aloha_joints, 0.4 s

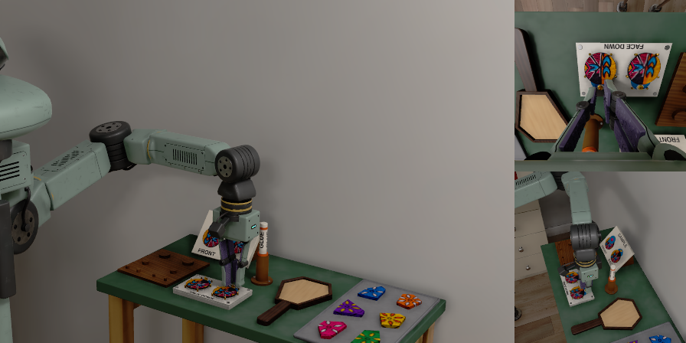R joints -12 101 82 109 77 94 78, 561 -318 37, 0 0 -100, -7 100 0, 12. Torso joints 618. Camera -756 -1289 757, 78 55 -29, 58 -81 3
[-0.217, 1.767, 1.431, 1.907, 1.340, 1.635, 1.363, 0.10, 0.618]

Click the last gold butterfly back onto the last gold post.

[-0.292, 1.802, 1.351, 2.024, 1.341, 1.613, 1.308, 0.17, 0.618]
